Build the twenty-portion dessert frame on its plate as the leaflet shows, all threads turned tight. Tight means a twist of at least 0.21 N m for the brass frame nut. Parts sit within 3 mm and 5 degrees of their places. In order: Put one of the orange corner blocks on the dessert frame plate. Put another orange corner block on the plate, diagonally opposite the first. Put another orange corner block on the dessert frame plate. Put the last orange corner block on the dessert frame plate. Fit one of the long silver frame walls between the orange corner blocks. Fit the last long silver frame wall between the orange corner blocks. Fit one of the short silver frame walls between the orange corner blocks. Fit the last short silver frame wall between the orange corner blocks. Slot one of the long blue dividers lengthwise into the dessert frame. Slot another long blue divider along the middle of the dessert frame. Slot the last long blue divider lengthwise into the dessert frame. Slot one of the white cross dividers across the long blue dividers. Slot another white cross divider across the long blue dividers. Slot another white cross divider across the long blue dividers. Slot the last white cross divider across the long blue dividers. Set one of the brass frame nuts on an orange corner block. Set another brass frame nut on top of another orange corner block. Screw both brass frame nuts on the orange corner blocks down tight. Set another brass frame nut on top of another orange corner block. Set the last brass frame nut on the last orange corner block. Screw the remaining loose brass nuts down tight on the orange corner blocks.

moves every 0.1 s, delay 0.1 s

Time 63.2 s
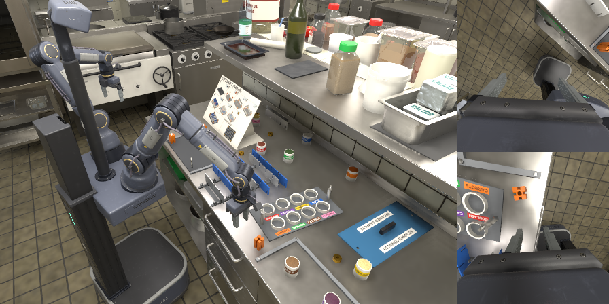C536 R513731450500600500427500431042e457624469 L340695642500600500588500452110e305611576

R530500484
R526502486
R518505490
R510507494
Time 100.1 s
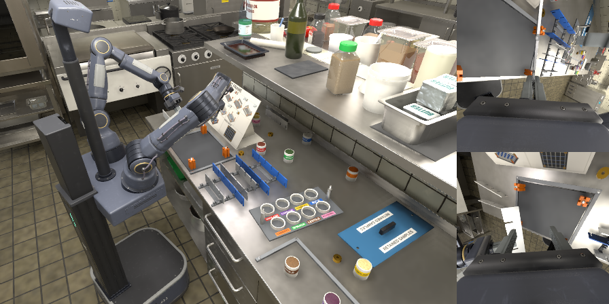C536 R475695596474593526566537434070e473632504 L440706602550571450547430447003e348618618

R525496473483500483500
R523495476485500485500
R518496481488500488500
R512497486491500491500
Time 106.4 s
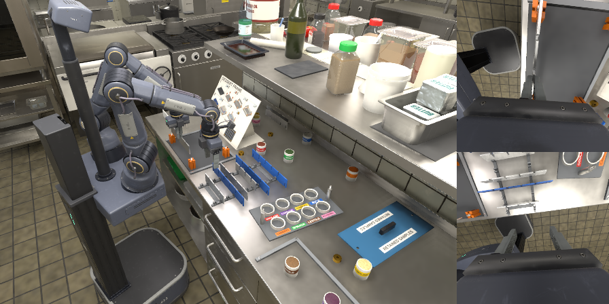C536 R481696499500600500546501411070e411605482 L434727592500600500587500550003e378614582

L499504499
L499505499500499501500
L499505500
L499505500
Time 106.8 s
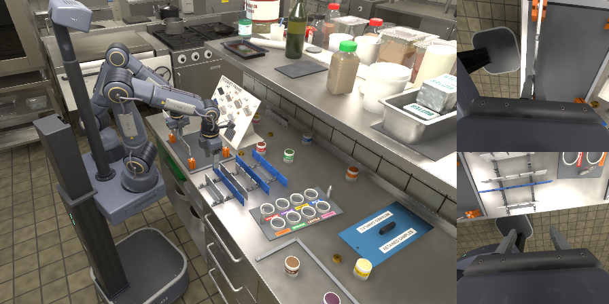C536 R481696499500600500546501411070e411605482 L435729592499600500586500550003e381615582

L499505500
L498504500
L498504500
L499505500
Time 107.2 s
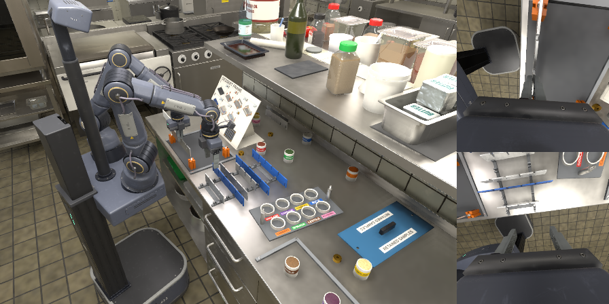C536 R481696499500600500546501411070e411605482 L435731592499600500586500550003e382616582

L499505500
L499504500
L498504500
L498505500
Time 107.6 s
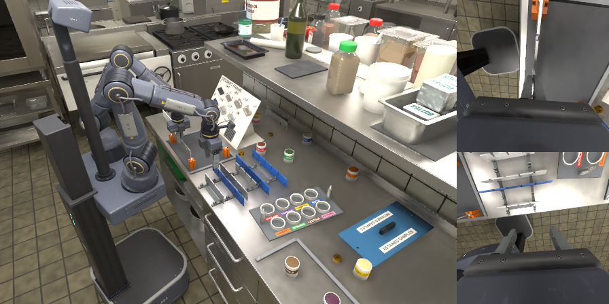C536 R481696499500600500546501411070e411605482 L435734592499600500586500550003e384617583

L499505500
L499504500
L499504500
L498505500
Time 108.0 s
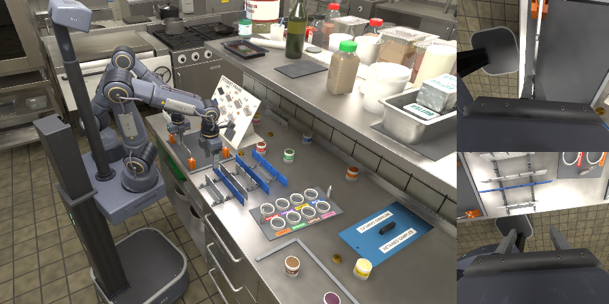C536 R481696499500600500546501411070e411605482 L435736592499600500586501550003e386618583

L498505500
L499505500
L499505500
L499504500
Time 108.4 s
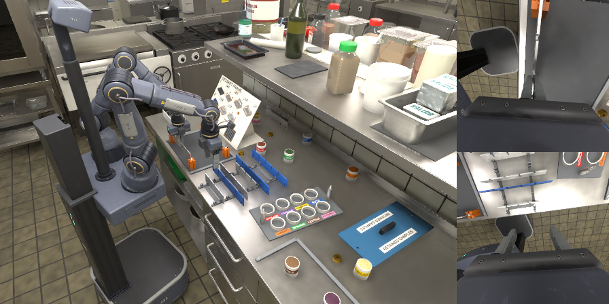C536 R481696499500600500546501411070e411605482 L435739592499600500586501550003e387619583

L498504499
L498504499
L499505500
L499505500
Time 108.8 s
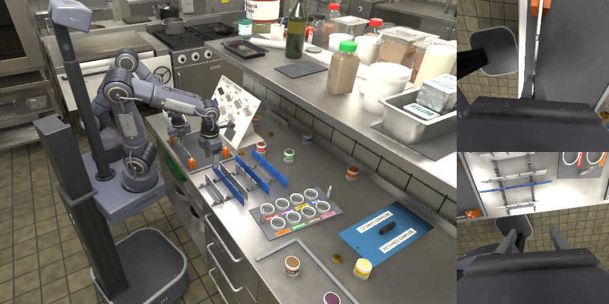C536 R481696499500600501546501411070e411605482 L435741592499600500586500550003e389620583

L499505500
L499504500
L498504500
L499505500
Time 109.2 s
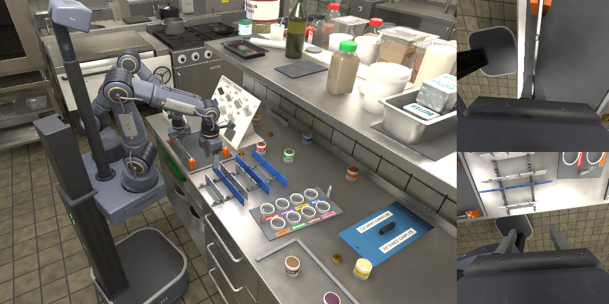C536 R481696499500600500546501411070e411605482 L435744592499600500586500550003e391621583

L499505500
L499504500
L498503500
L498503500
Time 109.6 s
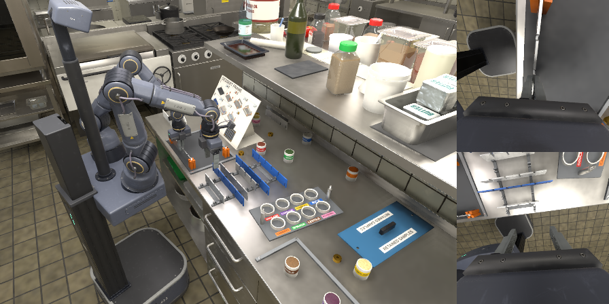C536 R481696499500600500546501411070e411605482 L435746592499600501586500550003e392622583

L499504500
L499505500
L499500500
hold
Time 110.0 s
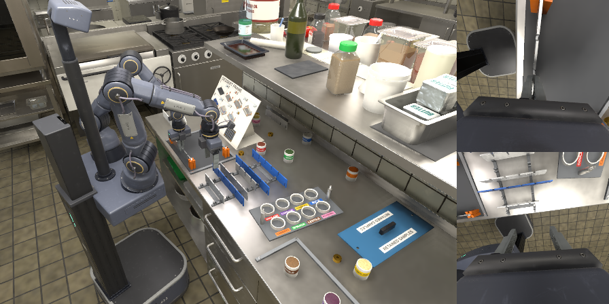C536 R481696499500600501546501411070e412605482 L435746592499600501586500550003e392623583

hold
hold
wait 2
L498500500500500499515
hold
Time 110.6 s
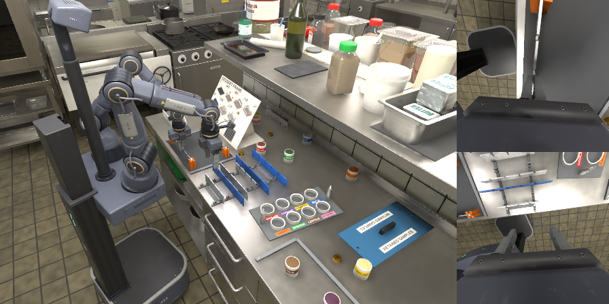C536 R481696499500600500546501411070e411605482 L435746592499600500586500550003e392622583

hold
hold
L499499499
hold
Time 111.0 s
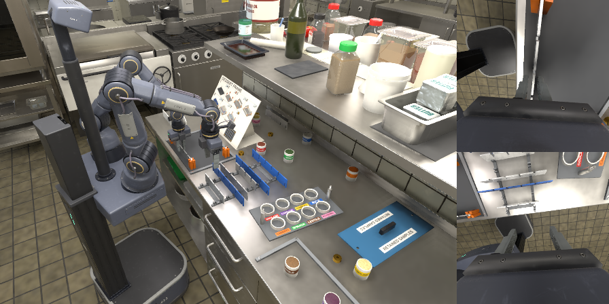C536 R481696499500600500546501411070e411605482 L434747592500600501586500550018e392622583

R499500500500501500460 L499497500
R501503503500504500460 L499490500
R503506506500509500460 L499481501
R506512510500516500500 L496470502500501500500
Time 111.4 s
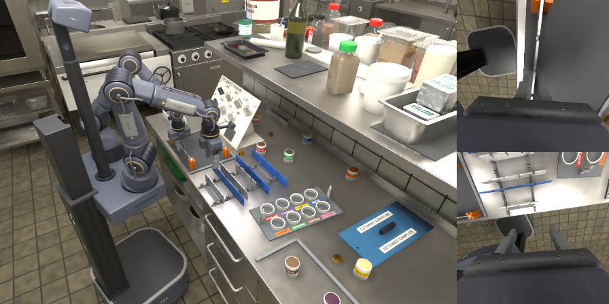C536 R482697500499600500542501409070e414605482 L435744592500600500586500550018e389620583

R510517515500522500460 L491462506500503500500
R512521518500526500469 L480467516500507500500
R514523520500529499500 L469474526500511500500
R514524521500530499500 L462481531499512500500
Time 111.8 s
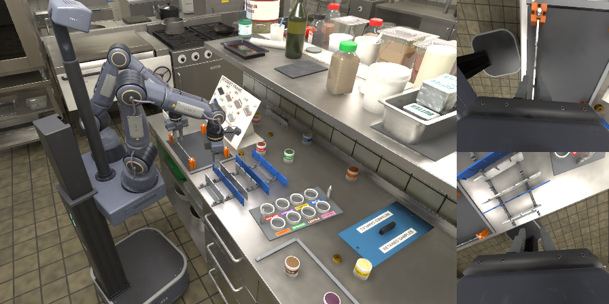C536 R487705507499600500509500400030e427607480 L429729597500600500590500543018e374612587

R514523521500530500500 L461483532500513500500
R514524521500530500500 L461483533500513501500
R514525521500530499500 L460483533500514501500
R515524521500531499500 L459483532500514500500
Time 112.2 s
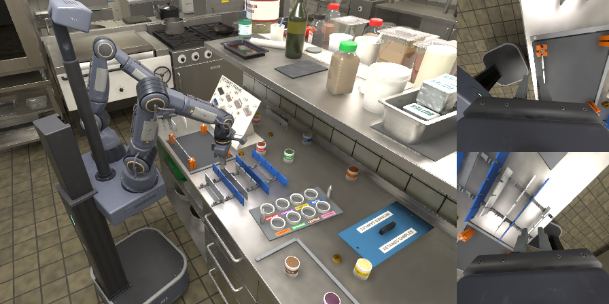C536 R494716516499600500464500407021e444613479 L412722611500600500597500525018e356608595

R514523520500530500500 L459483531501513500500
R513522519501528500500 L457483529501514501500
R511519516501524499500 L457483525500514501500
R510516514500521499500 L454482523500514501500
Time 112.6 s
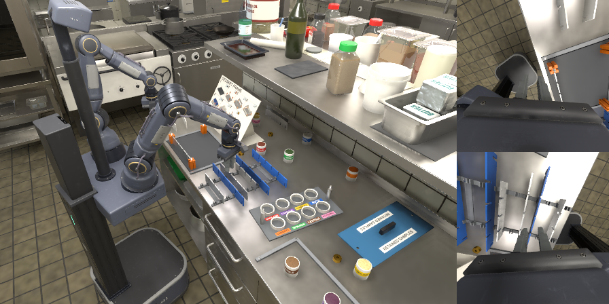C536 R501726525499600501428500430021e458620483 L394714625500600500600500504018e336607596

R508512511500517499500 L454483519500513500500
R505509508500512500500 L452483517500513500500
R503505504500507500500e508506502 L451483514500514501500
R501502502500504499500e505504499 L450483513501514501500
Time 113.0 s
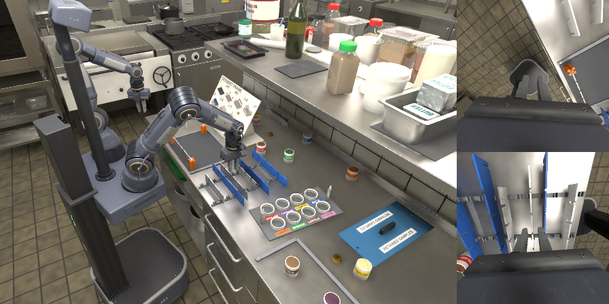C536 R504732529499600500414500448021e463623485 L374707633501600500599499483018e317609591

Re502501499 L451484512501513500500
L453484512500512501500
L456485512500512501500
R500500499 L463487510500510501500
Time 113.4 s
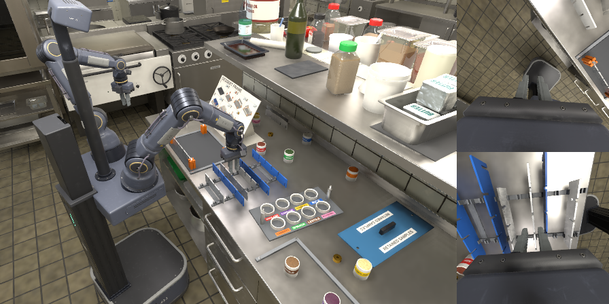C536 R504732530500600500413500450021e463623485 L353700639500600500593500464018e302613584

L470489507500508501500
L477492505500506500500
L485495503500504500500
L493497502
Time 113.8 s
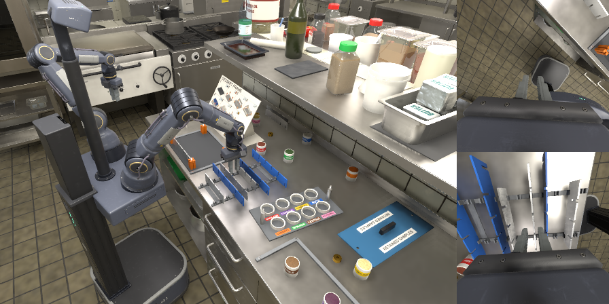C536 R504732530500600500413500450021e463624485 L341696642501600500589499454018e297615580

L498499500
hold
hold
hold
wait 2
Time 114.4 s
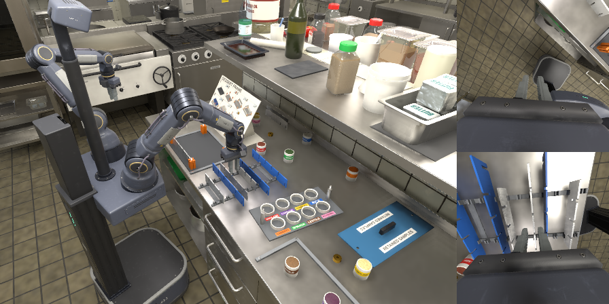C536 R504732530500600500413500450021e463623485 L340696642500600500588500453018e297615580

L500500499
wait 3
R498508499
R498517499
R498523499
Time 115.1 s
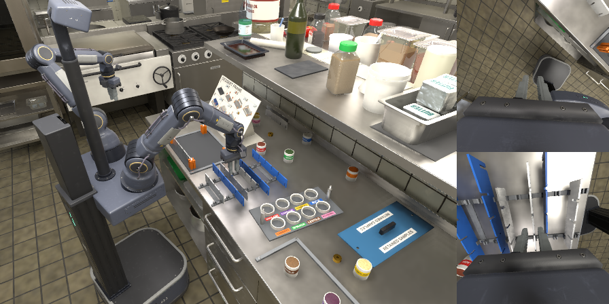C536 R504736530500600500413500450021e465625486 L340696642500600500588500453018e297615580

R499524499
R499521499
R499515500
R499507500
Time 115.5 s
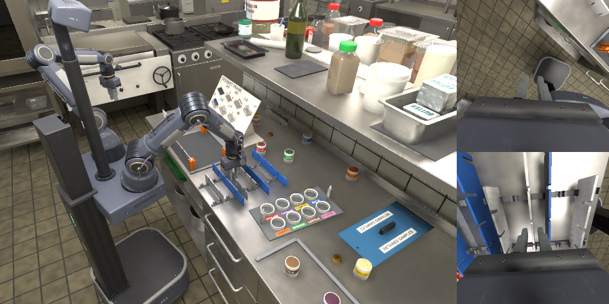C536 R504745530500600500413500450021e469628487 L341696642500600500588500453018e297615580

hold
hold
R500499499500500500479
hold
hold
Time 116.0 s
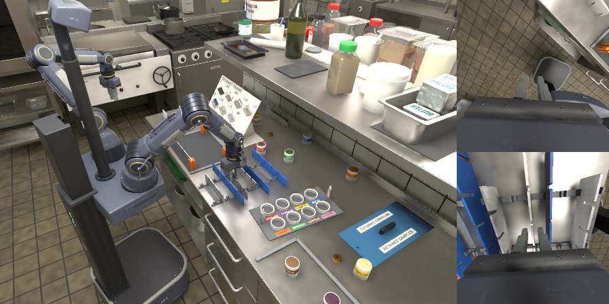C536 R504746529500600500413500450021e470629488 L340696642500600500588500453018e297615580

hold
hold
hold
hold
hold
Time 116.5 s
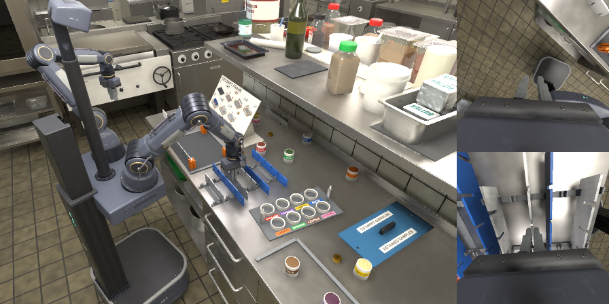C536 R504746529500600500413500450004e470629488 L340696642500600500588500453018e297615580

R499491500
R499481500
R499469499
R499461501
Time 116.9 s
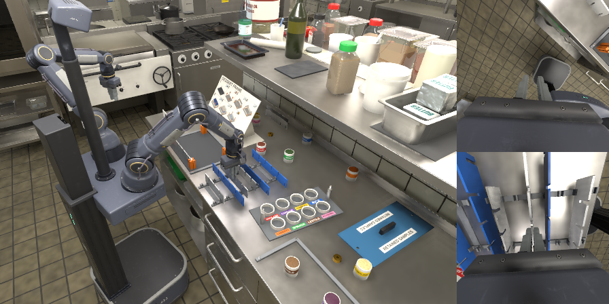C536 R504738529500600500413500450004e466626487 L341696642500600500588500453018e298615580

R496461509
R493468520
R489481533e501500509
R486492544
